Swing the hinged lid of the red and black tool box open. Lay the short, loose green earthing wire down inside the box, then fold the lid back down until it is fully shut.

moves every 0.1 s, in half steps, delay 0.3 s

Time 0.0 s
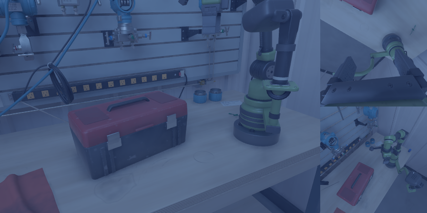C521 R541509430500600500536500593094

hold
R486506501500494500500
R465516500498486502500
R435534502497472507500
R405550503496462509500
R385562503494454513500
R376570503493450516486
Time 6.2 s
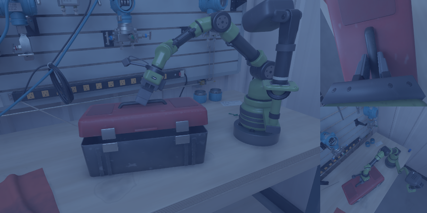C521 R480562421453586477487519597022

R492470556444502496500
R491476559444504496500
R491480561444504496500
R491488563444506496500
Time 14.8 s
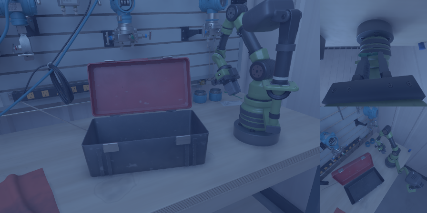C521 R579574472529579445582509557023

R428448397508472511500
R428458395503472508500
R422470398501474504500
R415482404498476502500
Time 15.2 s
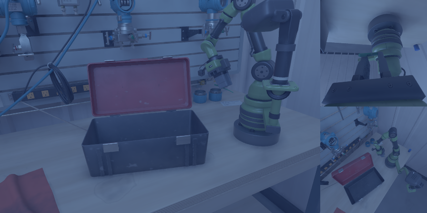C521 R564562458534586462569505572023

R408498409498480498500
R399510417495482497500
R392528424495486497500
R386544434495488497500
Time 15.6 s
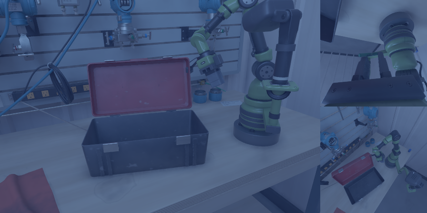C521 R551556441537588469557505582023

R389568441495488495500
R397588448495488493500
R416612454496488489500
R438630461497486486500
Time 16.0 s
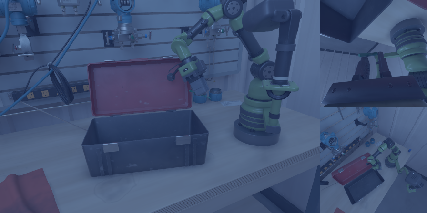C521 R534560428542586471549505587023

R461644466499486484500
R481646473501486484500
R494634481501490486500
R502612487500494490500
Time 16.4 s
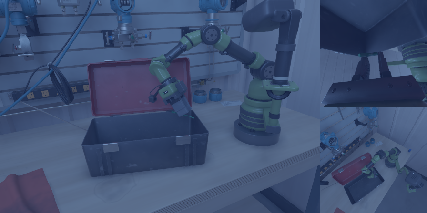C521 R519577420550582473542504590023

R505582493
R504556497500498498500
R502530498
R500514500
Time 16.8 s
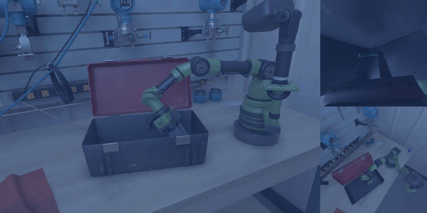C521 R516600416559577477537500593023

hold
hold
R500500500
hold
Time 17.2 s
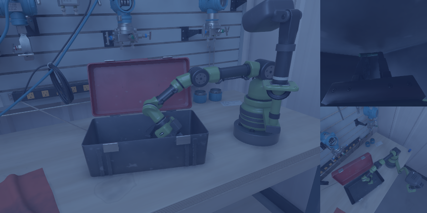C521 R517607415560576477536500593023

R500500500500500500520
hold
hold
hold
R498486498
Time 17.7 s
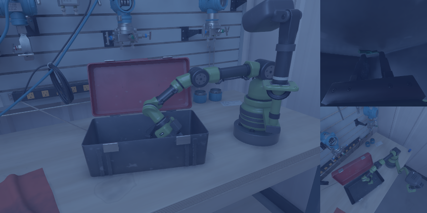C521 R517607416560577477536500593039

R494462499498500502500
R488426500495502505500
R478390502492502510500
R470366505488504514500
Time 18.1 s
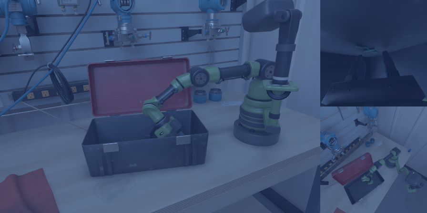C521 R517606415560577477536500593043

R467356508485506519500
R466354512482508524503
R466352516478508526500
R469352522479508530503
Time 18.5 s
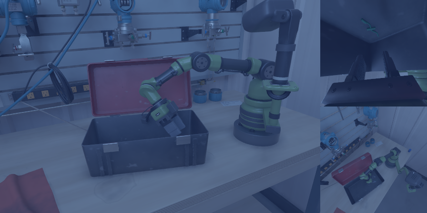C521 R513590416556579473537506593043

R474350527480510532500
R478352537478512535503
R482354546476512535500
R486362557474514537503
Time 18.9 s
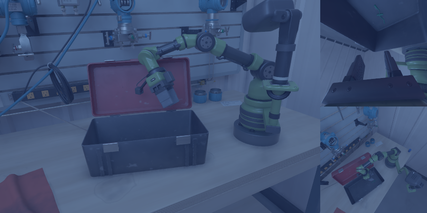C521 R507562419539583460539524589049

R489368571470516538500
R492380589469518540500
R493392605467520541500
R496412621469522540500
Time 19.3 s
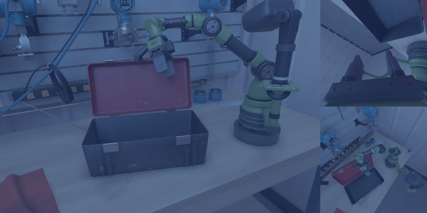C521 R504537427518582446538545581055

R498432635469524540500
R500458642469524540500
R499482647469522540500
R494516643465520539500
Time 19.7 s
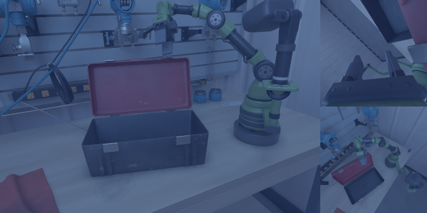C521 R503521443495573432535565568055

R486548633458516538500
R478580610452512535500
R470606581447508530500
R467626551442508525500
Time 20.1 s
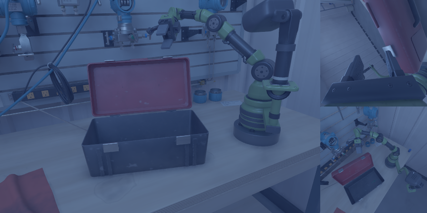C521 R503516467470555422525583549055

R466636523438508518500
R467638498439508511500
R469636475442506507500
R475622464450506505500
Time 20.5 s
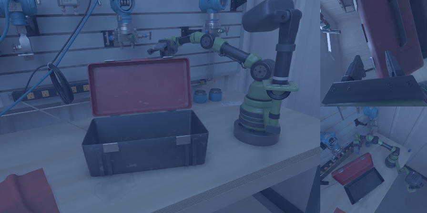C521 R497535483458517411508598515055

R483596461464504503500
R490562469478504500500
R495532483490502500500
hold
